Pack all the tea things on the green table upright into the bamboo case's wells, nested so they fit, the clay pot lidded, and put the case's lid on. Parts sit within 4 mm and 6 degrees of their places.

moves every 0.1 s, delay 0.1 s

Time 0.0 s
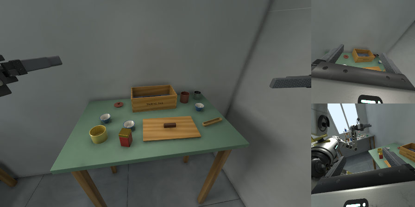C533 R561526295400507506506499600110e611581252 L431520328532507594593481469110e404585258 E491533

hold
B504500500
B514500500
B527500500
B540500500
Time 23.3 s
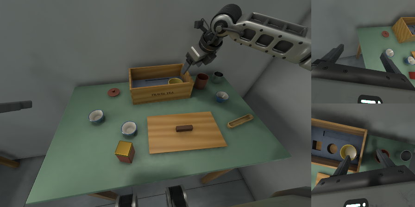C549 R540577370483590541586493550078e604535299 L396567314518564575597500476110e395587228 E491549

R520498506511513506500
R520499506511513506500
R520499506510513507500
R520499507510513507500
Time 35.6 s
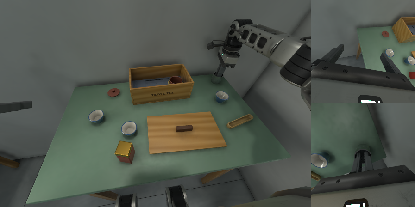C549 R580597383500600500512500599019e585537311 L396567314518564575597500476110e395587227 E491549

hold
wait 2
R500492500500500500507
R500482500
R499468499
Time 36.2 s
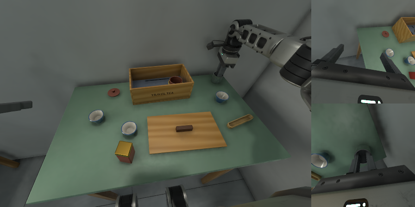C549 R580595383500600500512500599020e585536311 L396567314518564574597500476110e395587227 E491549

R496459498500501500500
R488454496500503500500
R479455494499505500500
R468464490499508500500
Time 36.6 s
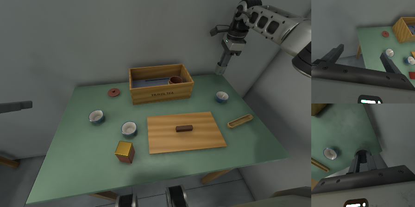C549 R576578382500600500515500599020e587528310 L396567314518564575597500476110e395587227 E491549

R458475486500511500500
R453487484500512500500
R451495484500513500500
R449499484500513500500
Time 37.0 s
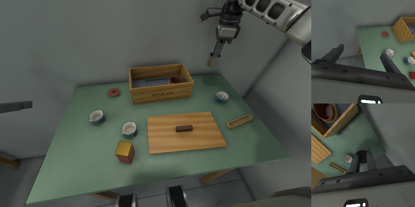C549 R558568376500600500530500595020e586526311 L396567314518564575597500476110e395587227 E491549

R449500483500513501500e488498506
R449500483499513501500
R450501484499513501500
R457506486500512500500
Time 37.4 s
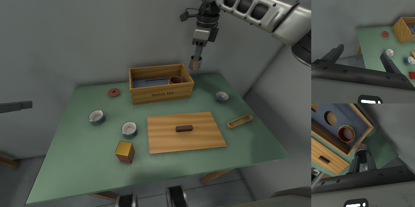C549 R534569368500600500550500587020e579525313 L396567314518564575597500476110e395587227 E491549

R465511488500509500500
R478517493500506500500
R488520497
R496518499500501501500
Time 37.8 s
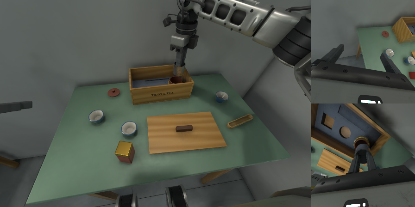C549 R523574365501600500558500581020e575528315 L396567314518564574597500476110e395587227 E491549

R499512499
hold
R500502500
hold
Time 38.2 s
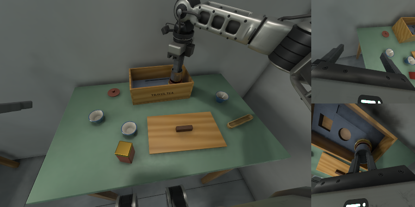C549 R523578364500600500558500581020e575530315 L396567314518564575597500476110e395587227 E491549

hold
hold
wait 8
R500503499
R500505499500501499500
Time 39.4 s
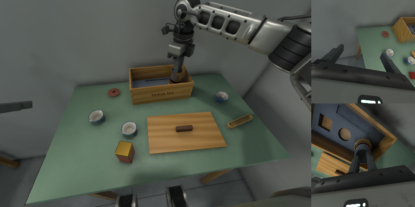C549 R523579364500600500558500581020e575530315 L396567314518564575597500476110e395587227 E491549

R501506500
R500505500500500500500
R500506500
R500506500
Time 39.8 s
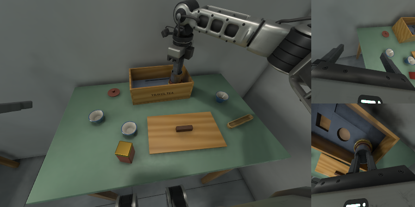C549 R523582364500600500559500581020e575531315 L396567314518564575597500476110e395587227 E491549

R500506500
R500506500
R500506500
R500505500
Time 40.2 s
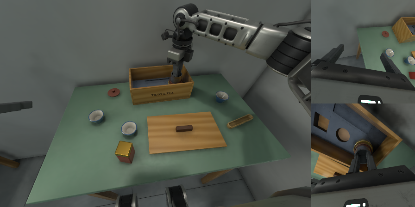C549 R523584364500600500559500581020e575533315 L396567314518564575597500476110e395587227 E491549

R500505500
R500505500
R500506500
R500506500
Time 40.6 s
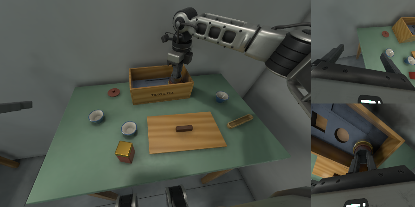C549 R523586364500600500559500581020e575534315 L396567314518564575597500476110e395587227 E491549

R500506500
R500505500
R500505500
R500505500
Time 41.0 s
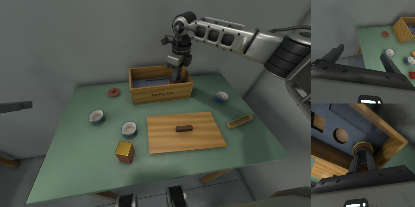C549 R523589364500600500559500581020e575535315 L396567314518564575597500476110e395587227 E491549

R500506500
R500506500
R500505500
R500505500
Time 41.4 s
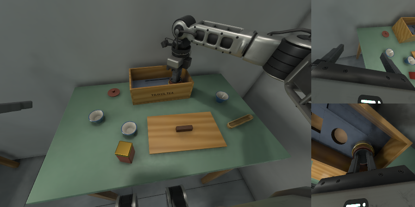C549 R523591364500600500559500581020e575536315 L396567314518564575597500476110e395587227 E491549

R500506500
R500506500
R500504500
R500503500
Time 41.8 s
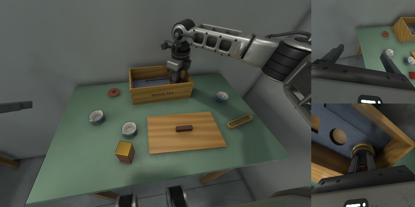C549 R523594364500600500559500581020e575537315 L396567314518564575597500476110e395587227 E491549

hold
hold
R500500500500500500490
hold
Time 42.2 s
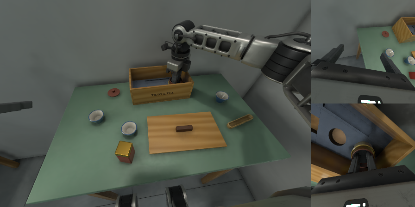C549 R523594364500600500559500581020e575537315 L396567314518564575597500476110e395587227 E491549

hold
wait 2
R500494500
R500486500
R501476500
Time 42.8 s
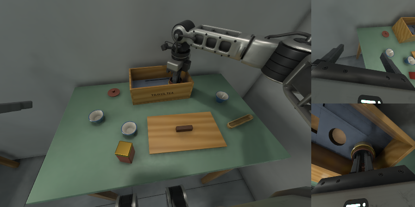C549 R523592364500600500559500581010e575536315 L396567314518564574597500476110e395587227 E491549

R502469499501501501500
R507470498505503504500
R514479495508505507500
R518487494510506510500
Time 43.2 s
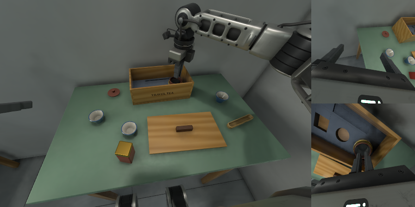C549 R525581364496600505561498579010e583532312 L396567314518564575597500476110e395587227 E491549

R520492493511507511500
R520493493512507511500
R520493493512507511500
R520493493512507511500
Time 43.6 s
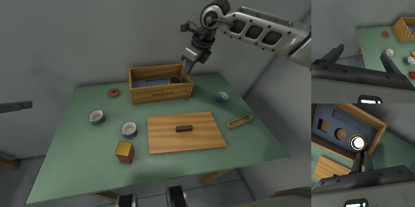C549 R533577360482596523569495572010e601534301 L396567314518564575597500476110e395587227 E491549

R521493493511507511500
R521492493511507511500
R521492493512507511500
R521491493512507511500
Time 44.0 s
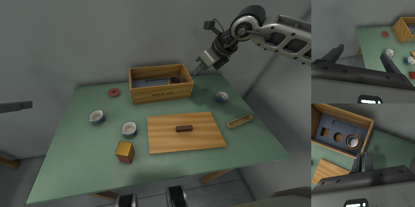C549 R542573357471586542577496563010e615535286 L396567314518564575597500476110e395587227 E491549

R522492492512507511500
R521492493511507510500
R519492493510506510500
R515493495508505508500
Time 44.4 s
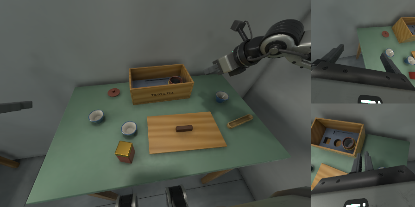C549 R551569354464572559584498554010e624533269 L396567314518564575597500476110e395587227 E491549

R511496496506503505500
R505498498503502503500
hold
R500500500500500500500
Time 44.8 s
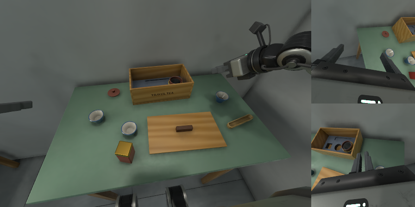C549 R555568353461564566586500550010e626532263 L396567314518564575597500476110e395587227 E491549

hold
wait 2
L503499502
L507496506501501500500
L511493510502502499500
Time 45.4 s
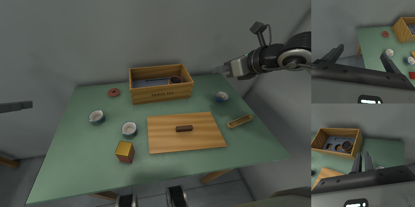C549 R555568353461564566586500550010e626532263 L397567315518564575597500476110e395587228 E491549

L515492513502503499500
L519490515502503499500
L523487517503504499500e493493516
L528485519503504499500e491491518
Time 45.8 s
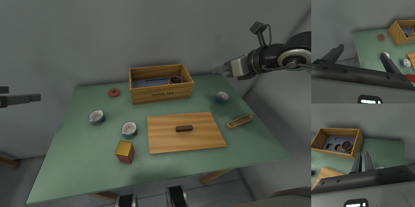C549 R555568353461564566586500550010e626532263 L404563321522562576596500472110e393585234 E491549

L531485519503505499500e492489520
L534484518503505500500e492487521
L536483517503505500500e492485521
L538484516503505499500e492483522
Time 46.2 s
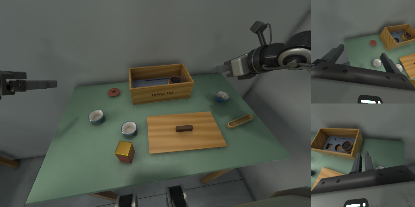C549 R555567353461564566586500550010e626532263 L418556328528558576594501466110e389579244 E491549

L539486514503506499500e492482521
L539488511502505500500e491480520
L537490508501504501500e491477519
L535493506501504501500e491475517
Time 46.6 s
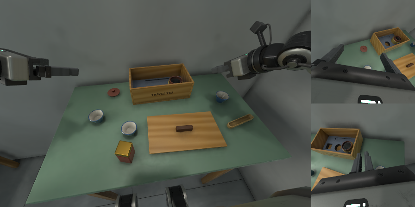C549 R555567353461564566586500550010e626532263 L435550334533556576591502459110e386570253 E491549

L533496504500504501500e491475515
L529499502e491474513
L525502501499502501500e491474510
L520505500498501501500e492474508
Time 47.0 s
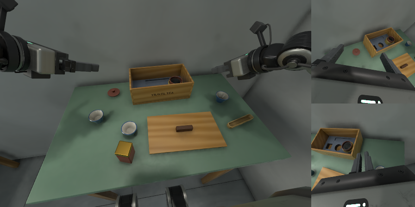C549 R555568353461564566586500550010e626532263 L449550336535557574589503455110e382559259 E491549

L516507499498500501500e492474505
L512509499498499500500e493476503
L508510498498499500500e495478501
L505510498497498500500e494479500
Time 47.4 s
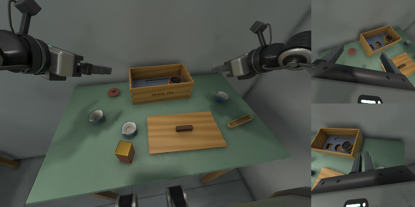C549 R555568353461564566586500550010e626532263 L454553335534559573590503456110e379548261 E491549

L502510498497497501500e494479500
L500510498497497500500e496482499
L499509498498498500500e496485497
R500500500 L497508498498498500500e497487497
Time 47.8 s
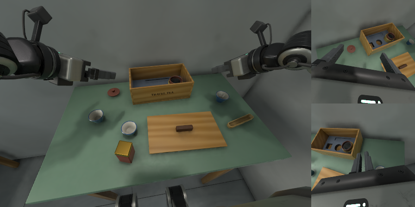C549 R555567353461564566586500550010e626531263 L455557334531562572591501459110e377540260 E491549

L497507499498497500500e497489498
L497505499e497492497
L498504499499499499500e498495497
L498503499499499499500e499496498
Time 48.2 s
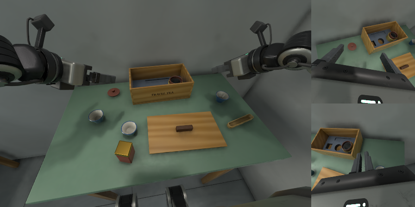C549 R555567353461564566586500550010e626532263 L454559334529564571593501462110e376537259 E491549

hold
L500500500
hold
hold
L499506505500500500493
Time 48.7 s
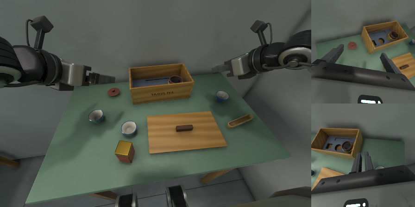C549 R555567353461564566586500550010e626532263 L454560334529564571593500463110e376536259 E491549

L498513511500500500478
L497522519
L497528525500500501482
L496533530
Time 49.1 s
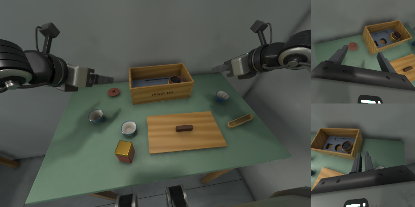C549 R555567353461564566586500550010e626532263 L453567340529564571593500463075e378540261 E491549

L495535532500500500482
L495535532
L496534530500500500490e511511513
L496528526
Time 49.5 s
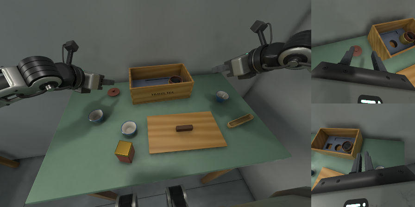C549 R555567353461564566586500550010e626531263 L451582353528565571593500463042e382546267 E491549

L497521520501500500497
L498514513
L499508507
L499504503
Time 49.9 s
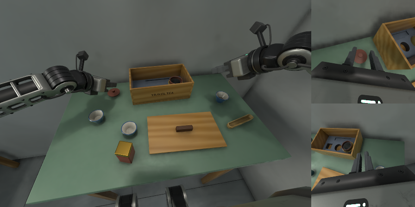C549 R555568353461564566586500550010e626532263 L450590361528564571593500463039e385550269 E491549

hold
L500500501
hold
hold
hold
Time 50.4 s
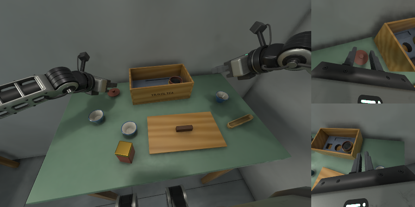C549 R555568353461564566586500550010e626532263 L450591362528564571593500463039e385550270 E491549

L500507500
L500516500
L501520500
L500519500
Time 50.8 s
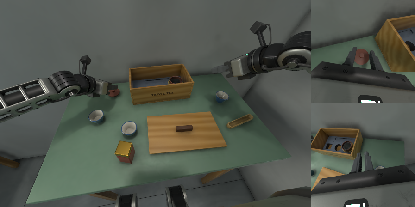C549 R555568353461564566586500550010e626532263 L450596362528564571593500463039e386552269 E491549

L501514500
L500509500
hold
hold
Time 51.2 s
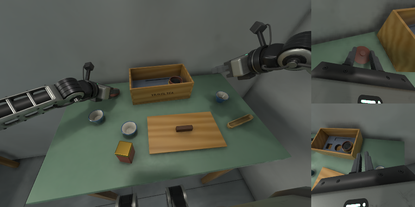C549 R555568353461564566586500550010e626532263 L450601362528564571593500463039e387555269 E491549

L500500500500500500469
hold
hold
hold
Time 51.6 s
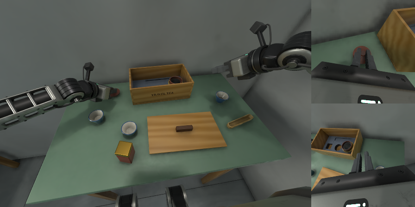C549 R555568353461564566586500550010e626532263 L450601362528564571593500463014e387555269 E491549

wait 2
L500491500
L500481500
L502468500e496482504
L505459500
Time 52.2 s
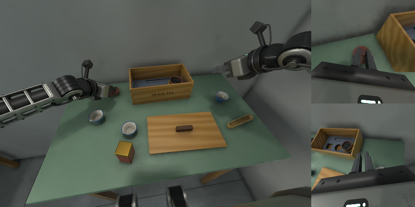C549 R555568353461564566586500550010e626532263 L450595362528564571593500463014e386551270 E491549

L513455501499501500500
L524456502500502500500
L537465502500504500500
L545476502500504500500
